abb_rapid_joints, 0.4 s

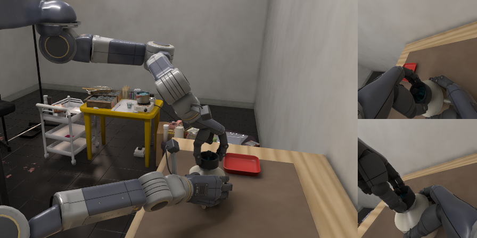R joints 30 42 -83 74 74 -15 40, 554 92 924, -4 91 -42, 100 4 0, 93, tips 15 -7 124, 21 101 125, 4 100 127, -12 98 123, -28 96 107. L joints 19 83 -93 86 47 -97 105, 554 101 988, 0 -1 -100, -77 -63 0, 49, tips 16 -13 125, 24 -77 125, 6 -78 126, -10 -43 56, -22 -42 51. Torso joints 628. Base. Camera 579 -670 1388, -14 92 -36, 99 16 5
T_ROB_R: MoveAbsJ [29.8,41.7,-83.2,74.1,74.3,-14.5,39.8], vmax, fine, tool0;
T_ROB_R: g_MoveTo 92.9;
T_ROB_R: Set_thumb [14.7,-7.2,124.3];
T_ROB_R: Set_index [21.3,101.4,125.3];
T_ROB_R: Set_middle [4.3,99.9,126.8];
T_ROB_R: Set_ring [-12.4,97.9,123.5];
T_ROB_R: Set_little [-28.2,96.1,106.6];
T_ROB_L: MoveAbsJ [19.1,82.6,-92.7,85.9,47.0,-96.7,105.4], vmax, fine, tool0;
T_ROB_L: g_MoveTo 49.2;
T_ROB_L: Set_thumb [15.9,-13.1,124.5];
T_ROB_L: Set_index [24.0,-77.0,125.5];
T_ROB_L: Set_middle [5.9,-77.7,125.6];
T_ROB_L: Set_ring [-10.4,-42.9,55.8];
T_ROB_L: Set_little [-21.8,-41.6,51.1];
Set_torso [628.1];
Set_base [0.0,0.0,0.0];

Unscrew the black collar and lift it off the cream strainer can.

T_ROB_R: MoveAbsJ [29.8,41.8,-83.5,73.8,75.2,-14.2,39.0], vmax, fine, tool0;
T_ROB_R: g_MoveTo 77.9;
T_ROB_R: Set_thumb [14.8,35.8,125.3];
T_ROB_R: Set_index [20.1,79.5,128.3];
T_ROB_R: Set_middle [4.6,82.0,126.7];
T_ROB_R: Set_ring [-12.1,93.9,124.1];
T_ROB_L: MoveAbsJ [2.0,87.0,-97.0,56.2,69.2,-112.7,141.7], vmax, fine, tool0;
T_ROB_L: g_MoveTo 34.4;
T_ROB_L: Set_thumb [16.8,-39.1,119.6];
T_ROB_L: Set_index [22.1,-64.1,123.5];
T_ROB_L: Set_middle [6.5,-63.8,121.6];
T_ROB_L: Set_ring [-10.7,-43.3,55.6];
T_ROB_L: Set_little [-21.4,-41.5,51.2];
Set_torso [630.0];
Set_base [-0.1,0.0,0.0];
